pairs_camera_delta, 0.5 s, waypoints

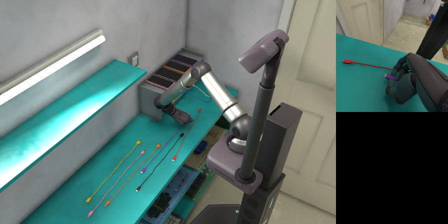R 112 53 2032, 25 39 89, 85 34 -39, 1, tips 18 34 106, 18 57 108, 7 43 65, -9 40 58, -21 40 53. Base. Camera 2165, 1 -77 -64

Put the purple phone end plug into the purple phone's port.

position x=+0 y=-10 z=-9 rotation rx=-0.1 ry=+0.1 rz=-0.1 grip=-1 thumb thumb_x=+0 thumb_y=+5 thumb_z=-3 index index_x=+1 index_y=-5 index_z=-3 middle middle_x=+0 middle_y=+1 middle_z=-2 ring ring_x=-1 ring_y=+3 ring_z=-3 little little_x=+0 little_y=+2 little_z=-2 | base forward=+0 left=+0 turn_left=+0.0
